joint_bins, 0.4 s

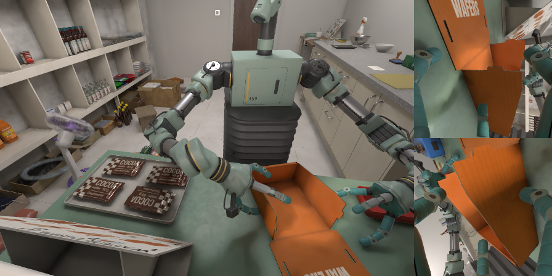R joints 65 35 -52 84 -97 87 -32, 557 -64 99, -2 82 -57, -70 -42 -58, 109, tips 0 -63 146, 54 31 147, -54 31 147. L joints 48 41 -37 83 -90 75 -64, 593 147 63, 24 -90 -37, 36 -27 89, 120, tips 0 68 147, 59 -34 147, -59 -34 147. Torso joints 268. Base. Camera 910 -205 527, -82 -5 -56, -4 100 -3

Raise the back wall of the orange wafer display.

128 121 132 133 120 128 139 197 128 128 128 128 128 128 128 128 128 129 124 126 135 119 118 164 216 128 128 128 128 128 128 128 128 128 128 128 128 128
